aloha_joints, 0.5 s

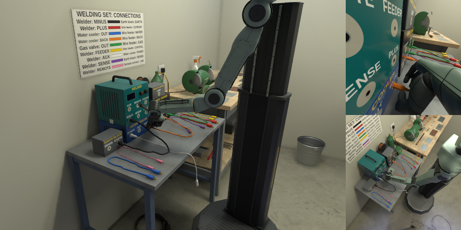R joints 64 16 64 -46 -70 126, 197 -579 845, 10 -46 -88, -98 -20 0, 15, tips 22 32 129, 23 80 130, 8 52 89, -13 48 79. Torso joints 799. Base. Camera 1125 482 1480, -68 -63 -37, -68 73 0
[1.115, 0.283, 1.116, -0.801, -1.227, 2.205, 0.13, 0.022, 0.032, 0.129, 0.023, 0.080, 0.130, 0.008, 0.052, 0.089, -0.013, 0.048, 0.079, 0.799, 0.000, 0.000, 0.000]

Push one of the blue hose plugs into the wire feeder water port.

[0.983, 0.138, 1.550, -0.763, -1.511, 2.061, 0.13, 0.022, 0.032, 0.129, 0.023, 0.081, 0.130, 0.008, 0.052, 0.089, -0.013, 0.048, 0.079, 0.799, 0.000, 0.000, 0.000]
